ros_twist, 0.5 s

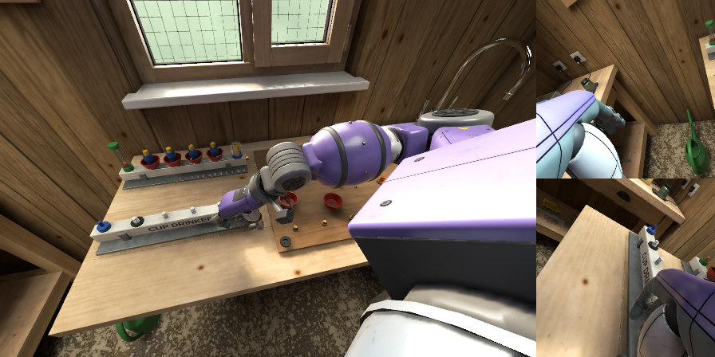R 377 -182 57, 1 0 -100, 75 67 0, 28, tips 16 17 107, 16 76 108, 6 44 74, -10 41 66. L 399 361 341, 0 0 -100, -100 0 0, 96, tips 15 12 123, 21 -106 124, 4 -106 125, -13 -107 122. Base. Head -44 44. Camera 146 -57 475, 52 -50 -70, -69 -72 0

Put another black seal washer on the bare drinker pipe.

right_twist: {linear: {x: -0.145, y: -0.127, z: -0.060}, angular: {x: 0.00, y: 0.01, z: 0.54}}
right_gripper: {position: 0.028}
right_thumb: {thumb_x: 0.000, thumb_y: 0.000, thumb_z: 0.000}
right_index: {index_x: 0.000, index_y: 0.000, index_z: 0.000}
right_middle: {middle_x: 0.000, middle_y: 0.000, middle_z: 0.000}
right_ring: {ring_x: 0.000, ring_y: 0.000, ring_z: 0.000}
left_twist: {linear: {x: 0.000, y: 0.000, z: 0.000}, angular: {x: 0.00, y: 0.00, z: 0.00}}
left_gripper: {position: 0.096}
left_thumb: {thumb_x: 0.000, thumb_y: 0.000, thumb_z: 0.000}
left_index: {index_x: 0.000, index_y: 0.000, index_z: 0.000}
left_middle: {middle_x: 0.000, middle_y: 0.000, middle_z: 0.000}
left_ring: {ring_x: 0.000, ring_y: 0.000, ring_z: 0.000}
cmd_vel: {linear: {x: 0.000, y: 0.000}, angular: {z: 0.000}}
head: {pan: 0.00, tilt: 0.00}
